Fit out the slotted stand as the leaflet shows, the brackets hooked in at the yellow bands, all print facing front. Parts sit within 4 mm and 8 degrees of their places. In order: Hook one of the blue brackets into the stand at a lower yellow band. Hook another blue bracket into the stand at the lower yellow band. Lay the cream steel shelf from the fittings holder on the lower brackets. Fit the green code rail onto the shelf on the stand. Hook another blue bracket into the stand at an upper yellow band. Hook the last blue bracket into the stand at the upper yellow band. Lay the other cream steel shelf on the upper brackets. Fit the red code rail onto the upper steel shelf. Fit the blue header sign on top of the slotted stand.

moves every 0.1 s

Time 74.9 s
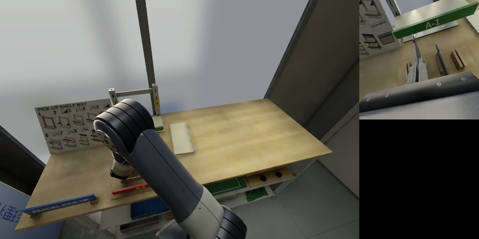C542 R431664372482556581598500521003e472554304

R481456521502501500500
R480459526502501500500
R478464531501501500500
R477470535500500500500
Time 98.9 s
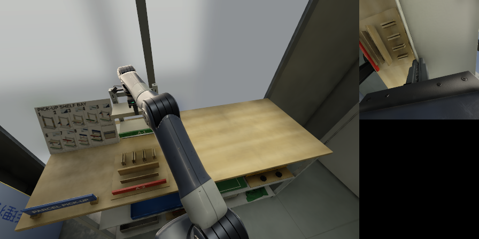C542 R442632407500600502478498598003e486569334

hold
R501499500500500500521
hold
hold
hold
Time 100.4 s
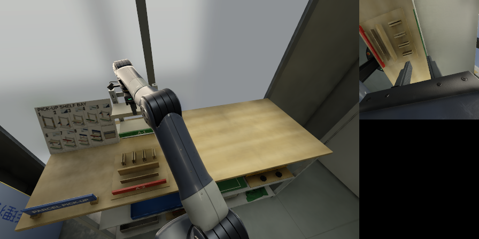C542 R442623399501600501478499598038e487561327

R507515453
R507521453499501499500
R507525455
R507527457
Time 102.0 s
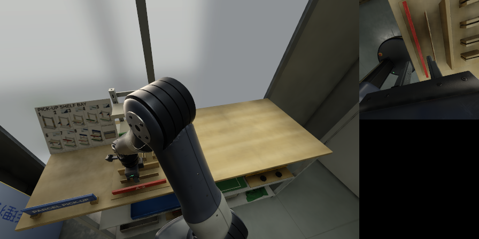C542 R450664332500600501477499597038e492540297

hold
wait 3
R501500500
hold
hold
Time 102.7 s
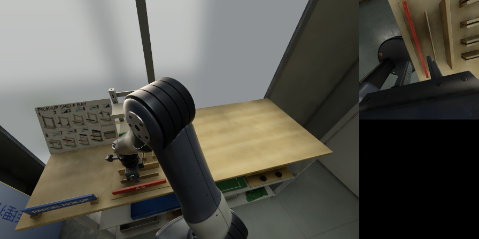C542 R450664332500600500477500597038e491540297

hold
R500513500
R499528499
R499537499
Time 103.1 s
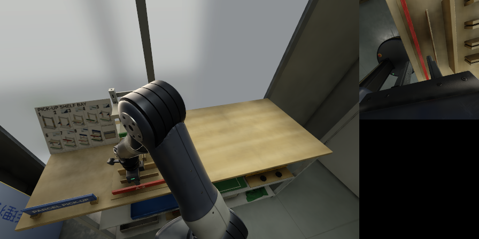C542 R450673332500600500477500597038e488543300

R499538500
R499534500
R500529499
R501523499501500501500
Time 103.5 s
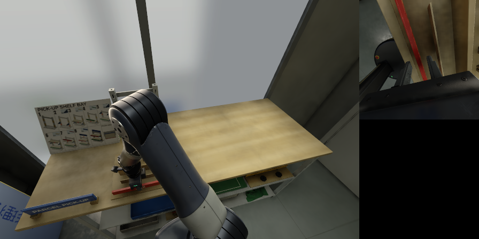C542 R449687331500600500477500597038e479551307

R501517500
R501509500
R501502500
hold
hold
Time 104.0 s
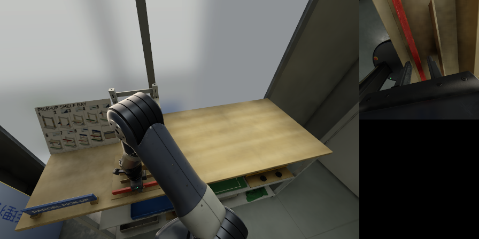C542 R449691331499600501477499597038e476555310

R501499500500500500462
hold
hold
hold
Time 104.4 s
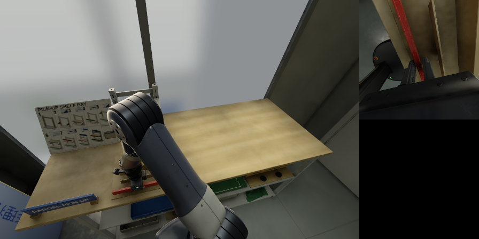C542 R449691332499600501477499597015e476555310

hold
hold
hold
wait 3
R501485500
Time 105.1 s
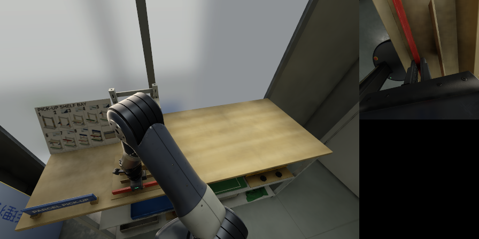C542 R449690331499600501477499597009e476555310

R501471500
R501464504
R500462510500500500500
R498461521
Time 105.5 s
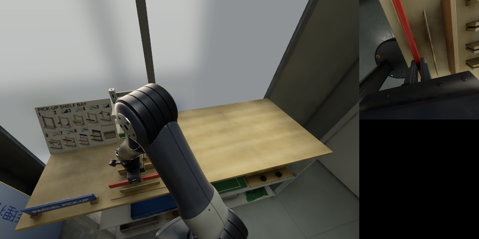C542 R449674335499600501478499597009e484546304

R497461532499501499500
R497463538
R497464540
R497465540
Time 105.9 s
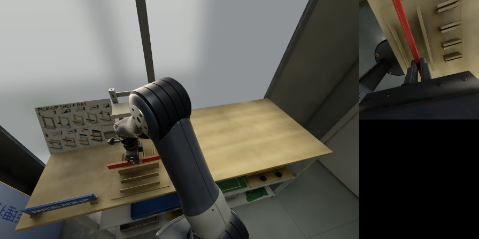C542 R448658352500600500478500598009e491543305

R496464542
R496465541500500499500
R497466541
R497467542
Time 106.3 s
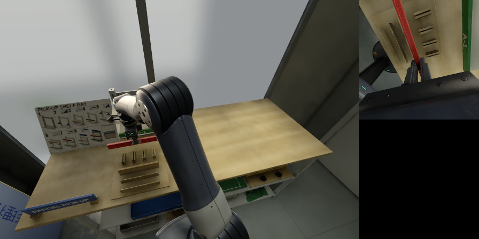C542 R446643370501600500478501598009e492545310

R497466543
R497467542
R497467543501500501500
R496471544502499502500
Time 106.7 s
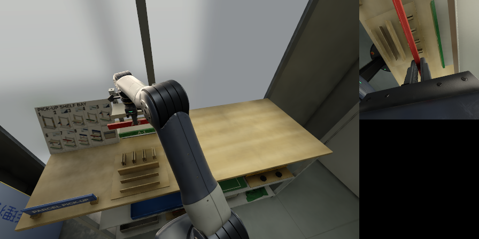C542 R445628389501600500478500598009e491552319

R495478542502499502500
R495490535
R495499526
R497502514
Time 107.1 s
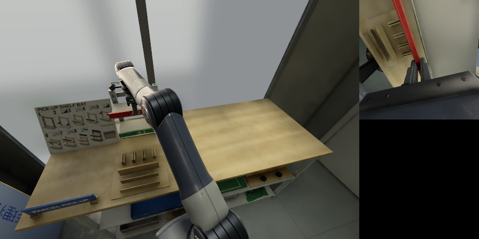C542 R442625403500600501478499598009e488563329

hold
hold
hold
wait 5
R500500505
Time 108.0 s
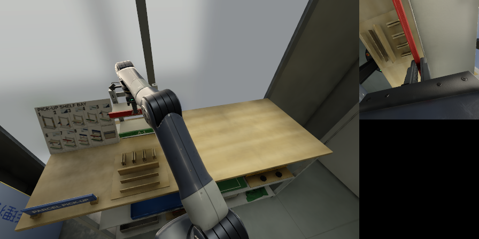C542 R442625403499600501478498598009e487564330

R499501511
R499503511
R499504506500500500500
R500506501
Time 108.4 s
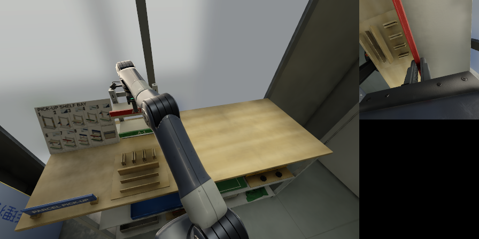C542 R441627407500600501478499598009e486570334

R501509499
R502509498
R502507498501500500500
R501504498
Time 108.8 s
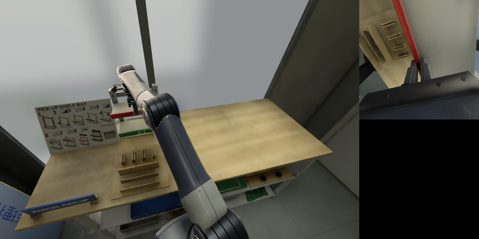C542 R442631407500600502478498598009e486569334

hold
hold
hold
R502499499500500500515
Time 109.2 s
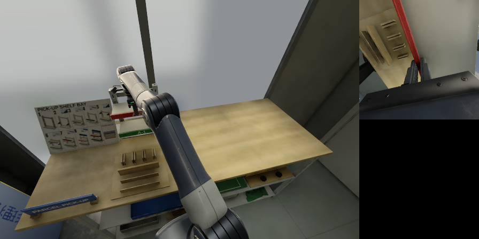C542 R441631407500600502478498598009e486569334

hold
hold
hold
hold
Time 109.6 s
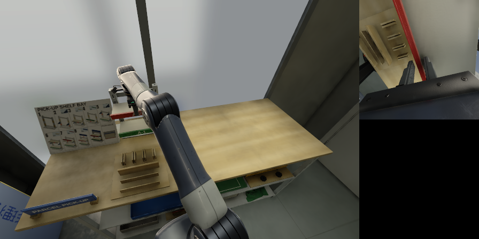C542 R442631407500600502478498598024e486569334

hold
hold
R501486499500500500540
R500474498500499500540
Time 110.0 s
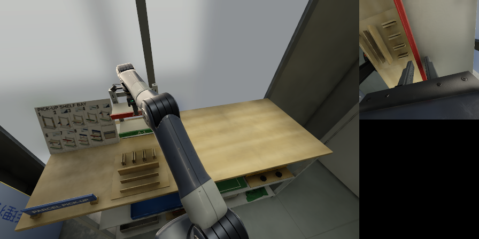C542 R442627407500600502478498598032e486569333

R497475490501494496540
R494485480502488491500
R489492469504482485500
R486497460505476481500
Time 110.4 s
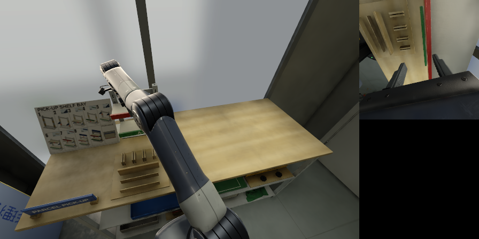C542 R437622397516598508457500590067e481565327

R486501457504474480500
R487505456503474479500
R486509457503474478500
R485513457503475478500
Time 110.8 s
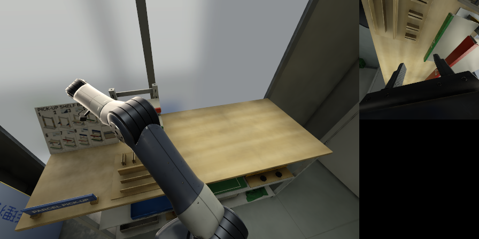C542 R430625378541588524427516567067e473560314

R485517457502476479500
R485519459502477480500
R484520459503477480500
R484520460503478481500
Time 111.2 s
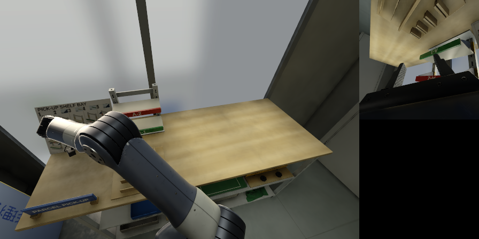C542 R422634361554572544417538540067e463561301

R484522459503477481500
R483521459503476481500
R483520460503476482500
R482520460504476482500
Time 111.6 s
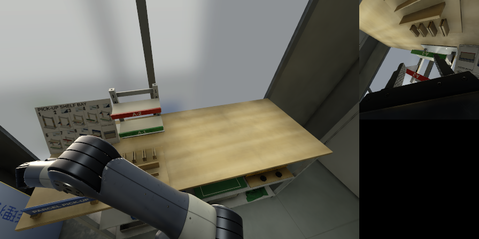C542 R414643343552553567422561512067e454566288

R482521460504476482500
R481522461504475482500
R480524461504475482500
R479526462505475482500
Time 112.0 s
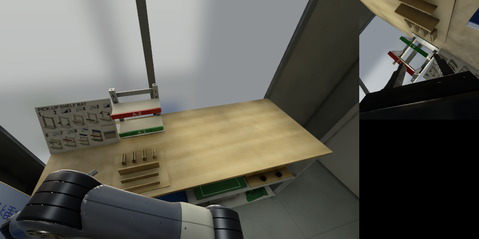C542 R404654326535535587442581490067e447574274

R479529464505475482500
R478530466505475482500
R477533468505475482500
R477535470506476483500
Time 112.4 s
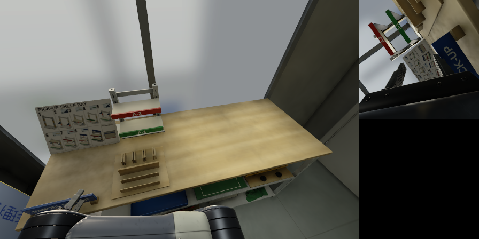C542 R393668311507522597473594481067e441586261

R476537473506476483500
R477536476506477484500
R481530482505482488500
R487520489504487492500
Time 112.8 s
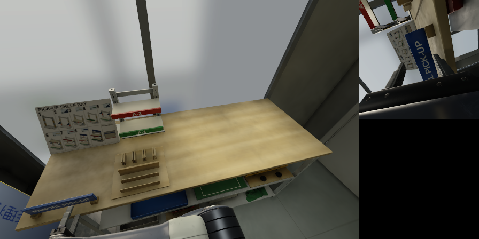C542 R384682301482514597500599485067e438600253

R494510495502493496500
hold
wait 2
R501499501
hold
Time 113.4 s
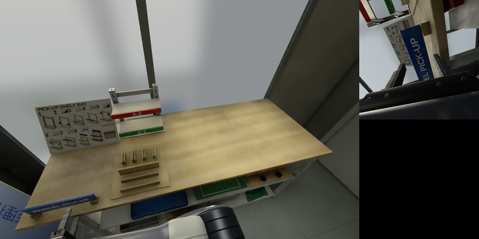C542 R383684300478514597502599486067e438603252

R501499502
R501499502
hold
hold
R498500512
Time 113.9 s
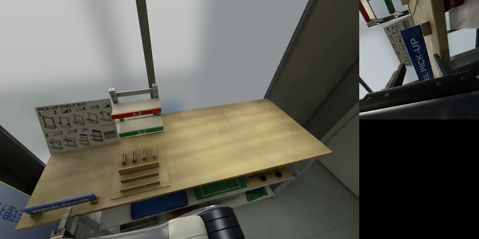C542 R383684301478514597502599486067e438602252

R495501523
R494503529
R494503527
R495502524
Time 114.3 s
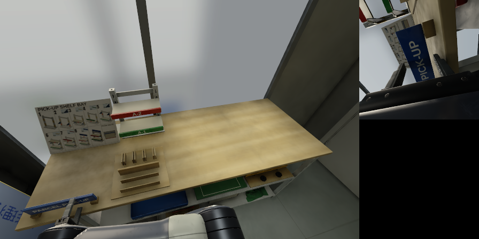C542 R380685312478514597502599487067e436604259

R496502520
R498501512
hold
hold
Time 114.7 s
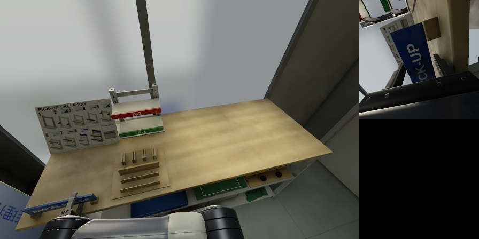C542 R379686317478514597502599486067e436605263

hold
hold
hold
R501499499
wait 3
